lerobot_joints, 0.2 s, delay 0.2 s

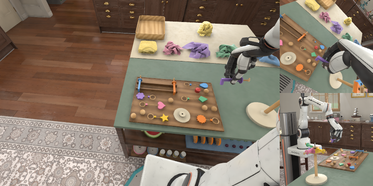R joints 20 5 100 -8 67 -53, 561 -137 1040, -27 -8 -96, 95 16 -28, 5, tips 21 53 176, 33 80 177, 8 79 177, -14 61 79, -31 59 72. Torso joints 449. Base. Camera 14 174 1513, 60 15 -79, 25 -97 0
{"j1.pos": 19.7, "j2.pos": 4.7, "j3.pos": 99.6, "j4.pos": -7.9, "j5.pos": 67.2, "j6.pos": -52.9, "grip.pos": 4, "thumb_x.pos": 21.2, "thumb_y.pos": 52.6, "thumb_z.pos": 175.7, "index_x.pos": 33.2, "index_y.pos": 80.0, "index_z.pos": 177.5, "middle_x.pos": 8.1, "middle_y.pos": 78.8, "middle_z.pos": 177.4, "ring_x.pos": -14.0, "ring_y.pos": 61.3, "ring_z.pos": 79.3, "little_x.pos": -31.1, "little_y.pos": 59.0, "little_z.pos": 71.9, "t1.pos": 448.8, "forward.pos": 0.0, "left.pos": 0.0, "turn_left.pos": 0.0}

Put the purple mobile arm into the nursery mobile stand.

{"j1.pos": 27.7, "j2.pos": 4.4, "j3.pos": 96.0, "j4.pos": -14.4, "j5.pos": 65.9, "j6.pos": -42.2, "grip.pos": 0, "thumb_x.pos": 24.6, "thumb_y.pos": 87.5, "thumb_z.pos": 160.0, "index_x.pos": 29.9, "index_y.pos": 62.4, "index_z.pos": 170.4, "middle_x.pos": 7.9, "middle_y.pos": 61.2, "middle_z.pos": 168.5, "ring_x.pos": -14.2, "ring_y.pos": 61.6, "ring_z.pos": 79.0, "little_x.pos": -30.3, "little_y.pos": 58.5, "little_z.pos": 72.3, "t1.pos": 448.8, "forward.pos": -0.1, "left.pos": 0.2, "turn_left.pos": 0.0}
